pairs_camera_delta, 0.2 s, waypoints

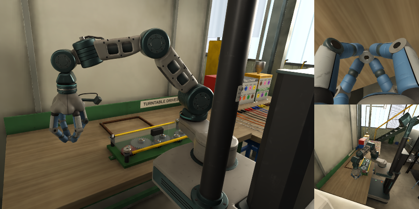R -305 111 679, -6 96 29, -62 19 -76, 21, tips 0 -20 157, 20 0 157, 0 20 157, -20 0 157. Base. Camera 443, 6 -95 -30

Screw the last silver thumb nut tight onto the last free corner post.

position x=+64 y=-20 z=+65 rotation rx=+2.7 ry=-40.6 rz=-12.6 grip=-14 thumb thumb_x=+0 thumb_y=+14 thumb_z=-7 index index_x=-22 index_y=+0 index_z=-12 middle middle_x=+0 middle_y=-22 middle_z=-13 ring ring_x=+22 ring_y=+0 ring_z=-13 | base forward=+0 left=+0 turn_left=+0.0
